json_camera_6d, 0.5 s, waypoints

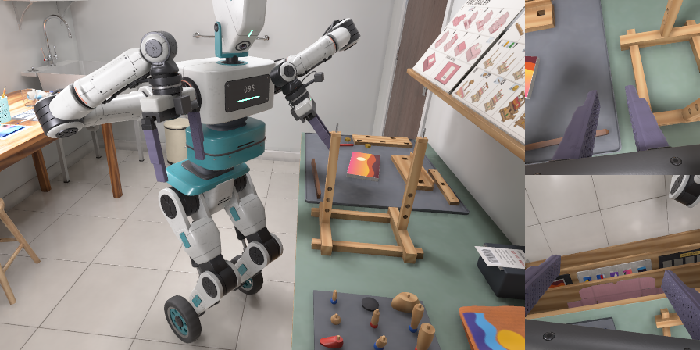R -186 -23 848, 10 92 38, 45 -38 81, 128. L 213 -98 1144, 59 76 28, -12 42 -90, 34. Base. Camera 1379, 3 -90 -44
{"right": {"position": [-0.186, -0.023, 0.848], "rotation": [-0.886, -0.093, 0.454, 0.453, -0.379, 0.807], "gripper": 0.128}, "left": {"position": [0.213, -0.098, 1.144], "rotation": [0.798, -0.499, -0.337, -0.119, 0.419, -0.900], "gripper": 0.034}, "base": [0.000, 0.000, 0.000]}

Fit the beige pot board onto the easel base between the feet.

{"right": {"position": [-0.186, -0.024, 0.848], "rotation": [-0.886, -0.094, 0.454, 0.454, -0.377, 0.808], "gripper": 0.128}, "left": {"position": [0.299, -0.177, 1.280], "rotation": [0.872, -0.390, -0.296, -0.113, 0.427, -0.897], "gripper": 0.060}, "base": [0.000, 0.000, 0.000]}
